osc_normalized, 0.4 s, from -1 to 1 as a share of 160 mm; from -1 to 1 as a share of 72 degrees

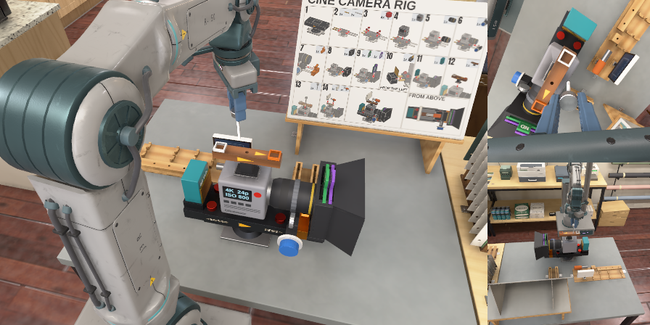R 444 -41 369, 6 -2 -100, 82 57 4, 23. Base. Camera -112 -196 795, 68 18 -71, 23 -97 -2

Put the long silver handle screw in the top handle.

[-0.108, -0.127, -0.005, 0.008, 0.029, 0.116, 1.00, 0.000, 0.000, 0.000]
